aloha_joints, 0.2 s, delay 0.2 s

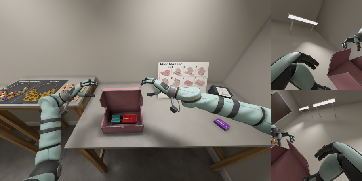R joints 66 69 -57 115 -4 -3 92, 542 -63 257, 40 68 -62, 38 49 79, 52, tips 13 8 105, 17 72 105, 3 73 105. L joints 38 20 25 90 126 -87 -31, 572 220 232, 41 -80 -43, -24 36 -90, 58, tips 12 -4 105, 18 -75 106, 3 -75 105. Torso joints 211. Base. Camera 172 -2 544, 78 -2 -62, -2 -100 0
[0.663, 0.346, 0.429, 1.569, 2.198, -1.518, -0.536, 0.72, 0.012, -0.004, 0.105, 0.018, -0.075, 0.106, 0.003, -0.075, 0.105, 1.159, 1.197, -0.995, 2.002, -0.071, -0.055, 1.613, 0.65, 0.013, 0.008, 0.105, 0.017, 0.072, 0.105, 0.003, 0.073, 0.105, 0.211, 0.000, 0.000, 0.000]

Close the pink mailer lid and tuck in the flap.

[0.656, 0.339, 0.430, 1.580, 2.196, -1.517, -0.542, 0.72, 0.013, -0.004, 0.105, 0.018, -0.075, 0.106, 0.003, -0.075, 0.105, 0.882, 0.934, -0.684, 1.671, -0.287, 0.472, 1.299, 0.71, 0.013, 0.004, 0.105, 0.017, 0.075, 0.105, 0.003, 0.075, 0.106, 0.211, 0.000, 0.000, 0.000]
